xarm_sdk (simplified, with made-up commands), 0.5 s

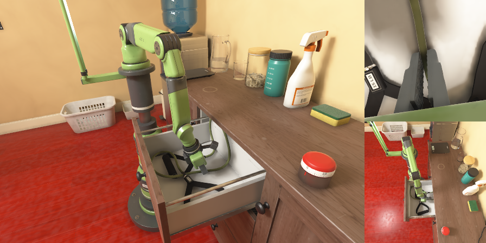R 395 157 -1, 4 34 -94, 99 -13 0, 8. Camera 931 -105 578, -83 27 -49, 34 94 -6
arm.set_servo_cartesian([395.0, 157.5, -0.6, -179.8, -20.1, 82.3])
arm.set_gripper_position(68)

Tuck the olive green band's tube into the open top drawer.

arm.set_servo_cartesian([402.2, 148.2, 17.5, -180.6, -18.5, 80.7])
arm.set_gripper_position(0)
